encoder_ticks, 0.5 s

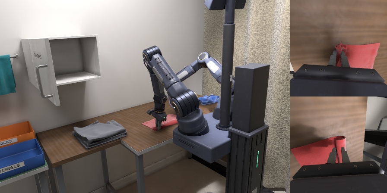R joints 7 62 21 78 -33 75 -56, 463 -129 60, -43 1 -90, -90 4 43, 16. L joints -16 52 -5 117 -71 18 -12, 424 106 21, 18 -1 -98, 98 -5 18, 14. Torso joints 537. Base. Camera -707 957 665, 80 -53 -28, -57 -82 -6
2126,2756,2286,2940,1672,2905,1406,16,1870,2634,1990,3374,1236,2253,1908,14,537,0,0,2048

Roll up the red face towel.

2095,2615,2239,3209,1539,2600,1563,28,1871,2637,1991,3372,1237,2254,1906,11,537,0,0,2048
